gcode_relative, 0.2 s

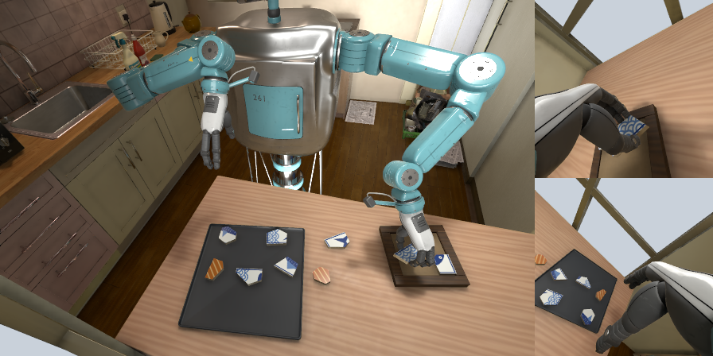R 407 -49 325, 0 0 -100, 100 0 0, 96, tips 15 -12 123, 21 106 124, 4 106 125. L 452 444 76, -1 1 -100, -76 -65 0, 34, tips 16 -22 124, 21 -70 126, 4 -71 125. Base. Camera 884 254 765, -65 -26 -71, -28 95 -10

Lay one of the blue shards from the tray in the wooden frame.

T2 G91 G1 X-24.9 Y12.1 Z-1.7 A-0.2 B0.3 C-7.3 S19.3
